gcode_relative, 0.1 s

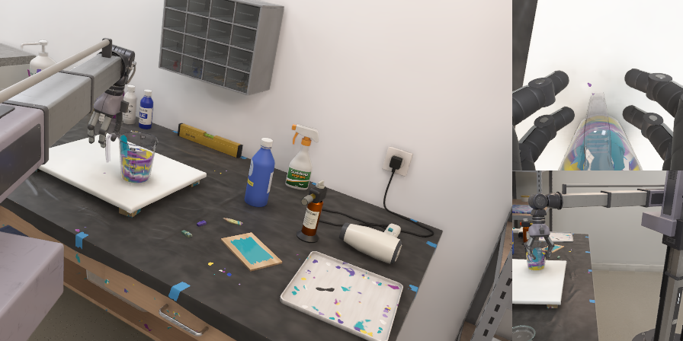R -79 958 149, -16 1 -99, 10 100 0, 47, tips 18 -32 146, 18 31 147, -18 31 147, -18 -30 147. Camera 416 -352 691, -2 92 -39, 98 9 16

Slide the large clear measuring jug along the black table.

G91 G1 X0.0 Y0.0 Z0.0 A0.0 B0.0 C0.0 S39.3
M100 (thumb) 0.0 1.6 0.0
M100 (index) 0.0 -1.7 0.0
M100 (middle) 0.0 -1.7 0.0
M100 (ring) 0.0 2.1 0.0
